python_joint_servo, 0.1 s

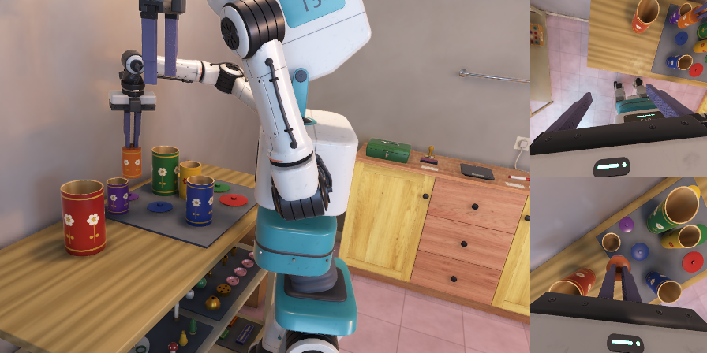R joints 116 35 -107 72 -78 96 -88, 569 -287 275, 9 -13 -99, -86 -51 -1, 14. L joints 161 9 -125 59 -23 115 -137, 360 98 554, 0 0 -100, 0 -100 0, 128. Torso joints 386. Base. Camera 98 969 676, 3 -94 -35, -99 -6 9
right.servo_j([2.032, 0.619, -1.864, 1.249, -1.370, 1.670, -1.528])
right.gripper.move(0.014)
left.servo_j([2.809, 0.154, -2.173, 1.028, -0.398, 2.010, -2.389])
left.gripper.move(0.128)
torso.move(0.386)
base.move(0.000, 0.000, 0.000)

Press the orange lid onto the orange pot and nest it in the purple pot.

right.servo_j([2.031, 0.617, -1.864, 1.242, -1.371, 1.671, -1.532])
right.gripper.move(0.000)
left.servo_j([2.809, 0.154, -2.174, 1.029, -0.398, 2.009, -2.389])
